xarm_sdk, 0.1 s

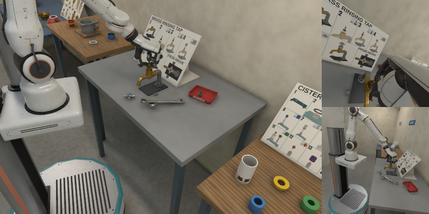R 543 142 986, 6 1 -100, 100 -4 6, 2, tips 25 50 154, 26 82 155, 9 64 89, -14 61 79, -31 59 72. Base. Camera 223 -875 1570, 28 73 -62, 94 -33 4
arm.set_servo_cartesian([542.9, 141.9, 985.9, 176.7, -0.7, 87.6])
arm.set_gripper_position(11)
arm.move_thumb(25.0, 50.1, 154.0)
arm.move_index(25.8, 82.0, 155.2)
arm.move_middle(9.0, 64.2, 88.7)
arm.move_ring(-14.2, 60.9, 79.5)
arm.move_little(-31.1, 59.4, 72.2)
base.move(0.0, 0.0, 0.0)

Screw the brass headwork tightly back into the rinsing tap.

arm.set_servo_cartesian([542.9, 141.5, 985.6, 176.7, -0.7, 77.1])
arm.set_gripper_position(0)
arm.move_thumb(25.1, 59.1, 150.2)
arm.move_index(26.6, 77.7, 153.0)
arm.move_middle(9.0, 64.3, 88.7)
arm.move_ring(-14.6, 60.6, 79.5)
arm.move_little(-30.4, 58.9, 72.7)
base.move(0.1, -0.1, 0.0)
